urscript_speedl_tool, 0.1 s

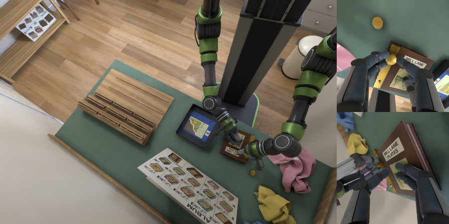R 226 952 185, 39 71 -58, -40 70 59, 12, tips 0 -15 145, 12 14 146, -12 14 147. L 267 951 119, -7 99 -8, -99 -6 13, 16, tips 0 16 145, 12 -16 146, -12 -18 147. Base. Camera 1011, -11 93 35, 99 12 0

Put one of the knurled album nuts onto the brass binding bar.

speedl(in_tool([0.000, 0.000, 0.000, 0.00, 0.00, 0.00]), a=5) # right
rq_move(195) # right
set_thumb([0.000, 0.000, 0.000]) # right
set_index([0.000, 0.000, 0.000]) # right
set_middle([0.000, 0.000, 0.000]) # right
speedl(in_tool([0.000, 0.000, 0.000, 0.00, 0.00, 0.00]), a=5) # left
rq_move(253) # left
set_thumb([0.000, 0.000, 0.000]) # left
set_index([0.000, 0.000, 0.000]) # left
set_middle([0.000, 0.000, 0.000]) # left
set_base([0.000, 0.000, 0.00])
